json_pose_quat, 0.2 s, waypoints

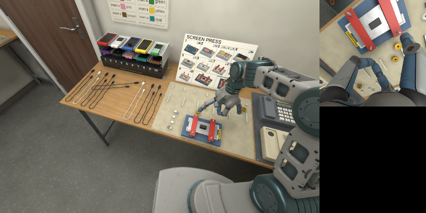R 466 -76 97, 1 -1 -100, 100 6 1, 0, tips 0 -9 157, 97 0 155, 0 9 157, -99 0 155. Base. Camera 13 173 690, 59 8 -80, 13 -99 0
{"arm": {"position": [0.466, -0.076, 0.097], "rotation": [0.008, 0.686, 0.728, 0.001], "gripper": 0.000, "thumb": [0.000, -0.009, 0.157], "index": [0.097, 0.000, 0.155], "middle": [0.000, 0.009, 0.157], "ring": [-0.099, 0.000, 0.155]}, "base": [0.000, 0.000, 0.000]}

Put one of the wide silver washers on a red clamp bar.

{"arm": {"position": [0.442, -0.061, 0.086], "rotation": [0.002, 0.682, 0.731, 0.001], "thumb": [0.000, -0.004, 0.155], "middle": [0.000, 0.001, 0.153], "ring": [-0.098, 0.000, 0.156]}}
